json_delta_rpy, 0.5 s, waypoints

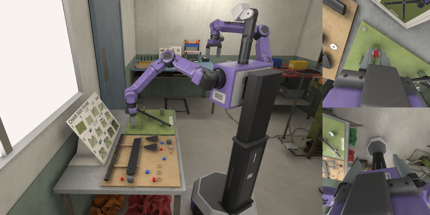R 357 -37 464, 0 0 -100, 0 -100 0, 94. L 374 615 57, 0 0 -100, 99 -14 0, 27. Base. Camera -743 992 702, 80 -43 -41, -47 -88 1

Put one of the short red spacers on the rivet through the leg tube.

{"right": {"position": {"x": -0.1, "y": 0.0, "z": 0.0}}, "left": {"position": {"x": -10.4, "y": -2.0, "z": 54.3}, "rotation": {"roll": 0.0, "pitch": 0.0, "yaw": -0.5}}}
